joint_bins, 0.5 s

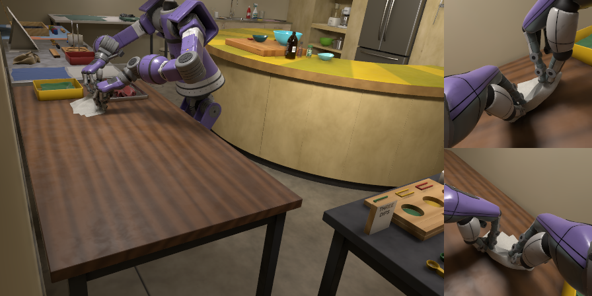R joints 74 25 -71 118 27 -75 62, 448 71 954, 4 20 -98, 91 40 12, 0, tips 15 40 125, 24 47 125, 6 53 125, -10 42 58. L joints 70 62 -81 133 8 -62 95, 436 140 915, 20 -24 -95, -98 -6 -19, 0, tips 15 -39 125, 24 -53 126, 7 -55 124, -10 -42 56. Torso joints 470. Base. Camera 785 1631 1409, -50 -76 -41, -85 52 8

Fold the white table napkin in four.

130 128 130 128 131 127 127 0 128 128 128 128 128 128 128 128 128 128 128 128 150 138 134 133 174 129 93 0 128 128 128 128 128 128 128 128 128 128 127 128 128 128 128 128
